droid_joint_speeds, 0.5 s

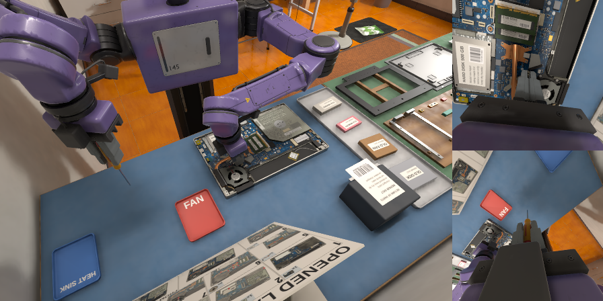R joints 148 37 43 91 -14 -106 94, 510 -240 1037, 0 -1 -100, -44 -90 1, 16. L joints 88 20 90 95 -48 -126 39, 459 42 830, -3 20 -98, 99 15 0, 5. Torso joints 632. Base. Camera 846 -97 1390, -60 16 -78, 31 95 -4

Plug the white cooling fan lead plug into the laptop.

[0.00, 0.00, 0.00, 0.01, 0.00, 0.00, 0.00, 1.00, 0.06, 0.00, -0.01, 0.01, 0.06, -0.01, 0.02, 0.86, 0.001, 0.000, 0.000, 0.000]
